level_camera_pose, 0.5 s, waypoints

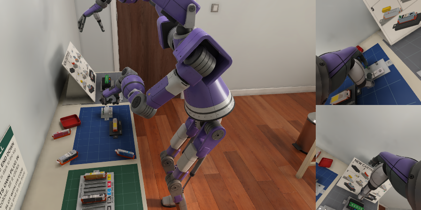R -351 344 1329, 0 100 0, -99 0 -17, 96, tips 15 -12 123, 21 106 124, 4 106 125, -13 107 122. L -248 721 1147, -5 100 -2, 97 6 22, 16, tips 17 -25 107, 17 -69 108, 7 -43 74, -10 -40 66. Base. Camera 773, 2 52 85, 100 -4 0
R412586582500600500401500483096t500500500i500500500m500500500r500500500 L438680537495600498597506522016t500500500i500500500m500500500r500500500 B500500500

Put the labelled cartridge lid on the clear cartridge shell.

L438691536494600499597506522017r500500499
